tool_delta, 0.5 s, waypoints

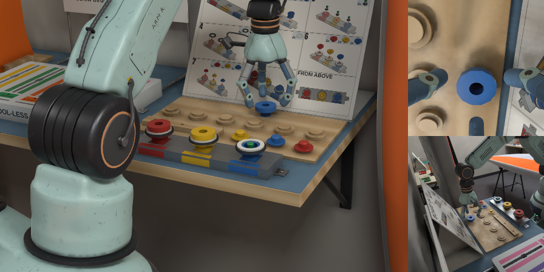R 112 532 1391, 0 100 -1, 84 1 55, 67, tips 0 -42 147, 36 21 147, -36 21 147. Camera 1431, -2 41 91, 100 4 0

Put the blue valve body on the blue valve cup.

R500500511499500499491t500505500i496497500m504497500
